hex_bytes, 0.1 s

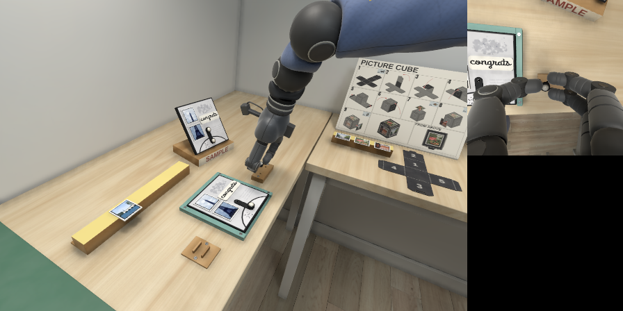R 91 361 557, -13 97 21, 48 -13 87, 7, tips 0 -16 159, 15 12 159, -15 16 161. Base. Camera 415, 4 52 85, 100 -7 0

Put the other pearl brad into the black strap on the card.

80C7287CC7CC855800FAC8008008008008008008008008008017FF804
